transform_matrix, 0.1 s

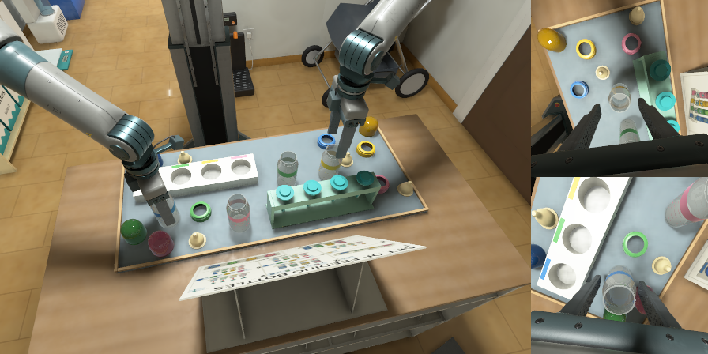R 636 -92 71, 0 0 -100, 93 38 -1, 76. L 537 376 156, 0 0 -100, 100 0 0, 76. Base. Camera 1077 115 764, -59 8 -80, 12 99 1
right matrix: -0.378 0.926 -0.004 0.636 0.926 0.378 -0.004 -0.092 -0.002 -0.005 -1.000 0.071; gripper: 0.076
left matrix: -0.001 1.000 -0.001 0.537 1.000 0.001 0.001 0.376 0.001 -0.001 -1.000 0.156; gripper: 0.076
base: 0.000 0.000 0.000

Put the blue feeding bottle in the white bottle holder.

right matrix: -0.378 0.926 -0.001 0.636 0.926 0.378 -0.004 -0.092 -0.003 -0.002 -1.000 0.070
left matrix: -0.001 1.000 -0.001 0.537 1.000 0.001 0.000 0.376 0.000 -0.001 -1.000 0.156
